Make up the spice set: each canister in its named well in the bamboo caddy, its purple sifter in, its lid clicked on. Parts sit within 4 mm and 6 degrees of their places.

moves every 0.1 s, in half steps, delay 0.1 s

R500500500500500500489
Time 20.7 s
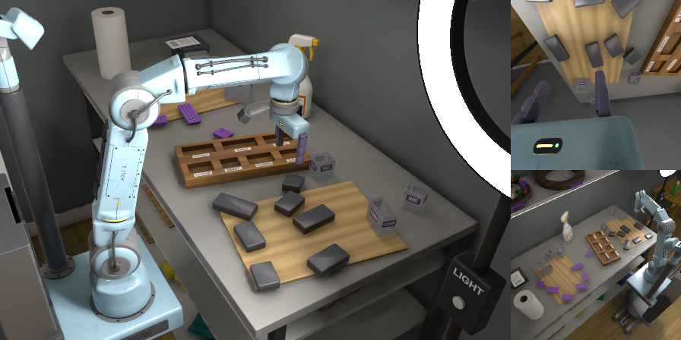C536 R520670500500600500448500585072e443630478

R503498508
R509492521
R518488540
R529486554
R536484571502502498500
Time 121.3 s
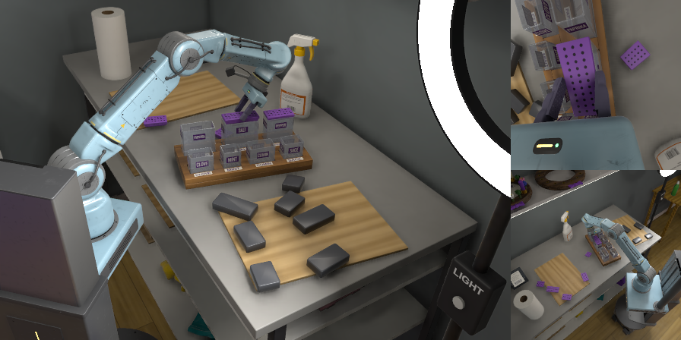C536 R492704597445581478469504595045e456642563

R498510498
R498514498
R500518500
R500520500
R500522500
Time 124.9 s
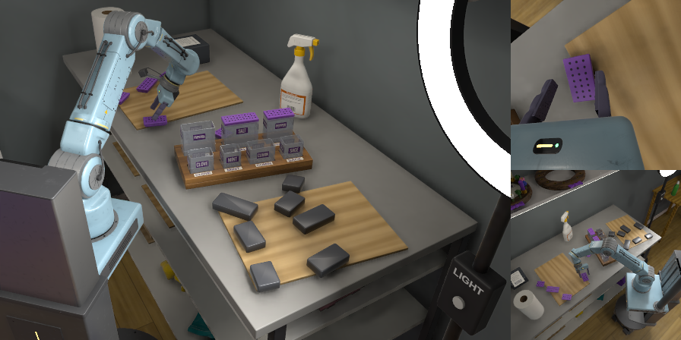C536 R418726637444582488477499597061e417636585

hold
hold
R500510500
R500522500
R500528500
R502524498
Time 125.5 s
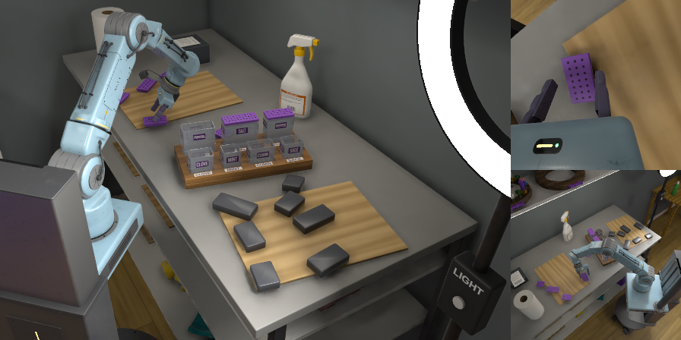C536 R418728637444582488477499597061e417637586

R501516494
R503508491500500498460
R501502494500500498460
R501500496500500500460
R502500498500500500460
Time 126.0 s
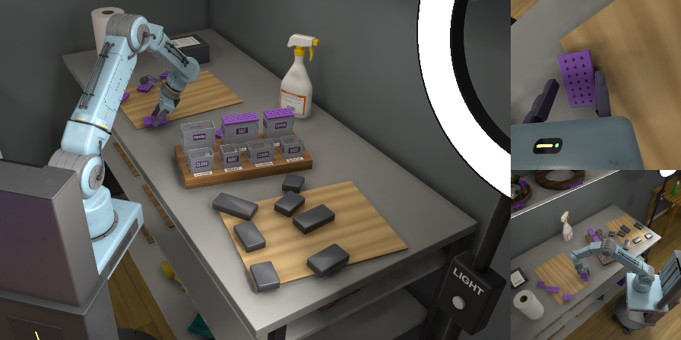C536 R418732635444582487477500597054e418638587

R500500498500500500490
R500500500500500500490
R500500500500500500490
hold
hold
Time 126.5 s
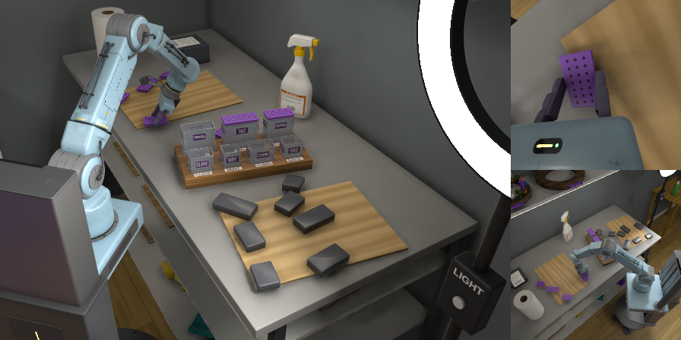C536 R419732635444582487477500597045e418638587

R500484500
R500466500
R502444498
R508428497
R519412491
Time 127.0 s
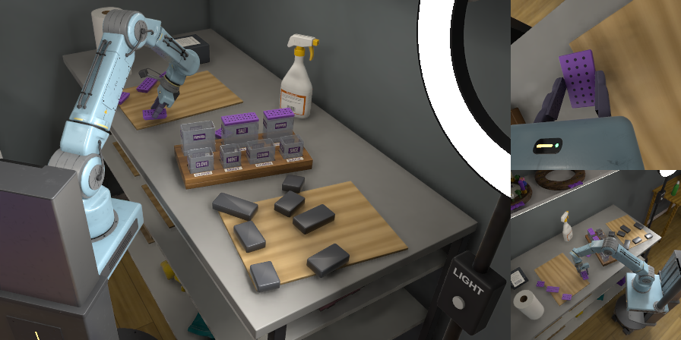C536 R419723635444582488478499597045e417635584

R527406481498498500500
R540408471
R553418465498498502500
R566432457496498503500
R575446450496496501500
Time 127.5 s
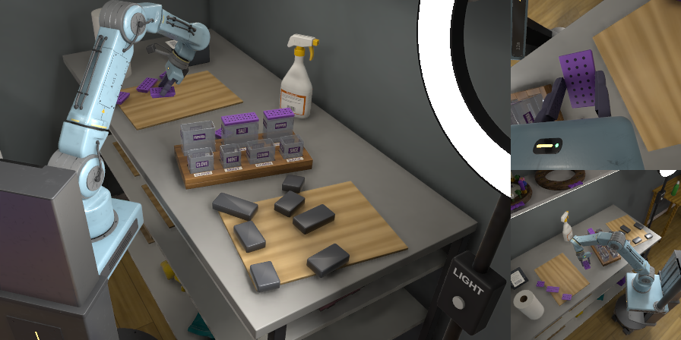C536 R430699628444582486476500597045e419625573

R581458447
R584470444496498503500
R588480444496498503500
R588490442496498501500
R588494440498498500500
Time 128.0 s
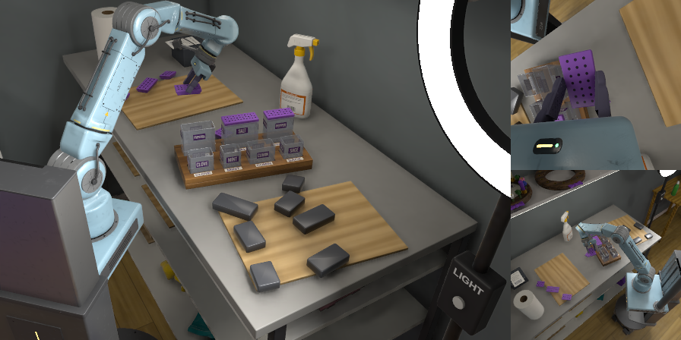C536 R453690613443581482474503597045e429624565

R590498441498498500500
R590502441496498501500
R590504441496496501500
R588508442
R588512442498498500500
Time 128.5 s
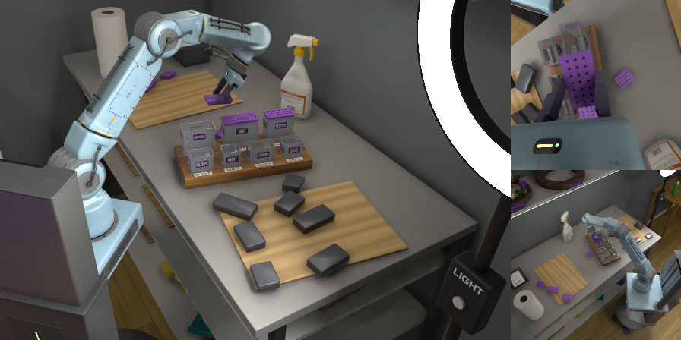C536 R477690596444580479472505596045e443628559

R588518442496498501500
R584526444496498501500
R582538444
R575548450498498500500
R555556463
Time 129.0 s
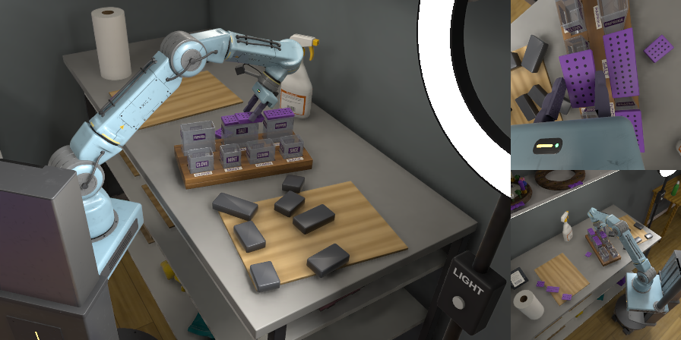C536 R501697581443579476470508595045e459639555

R535556478
R517542489
R507530495
R500518498
R500508500
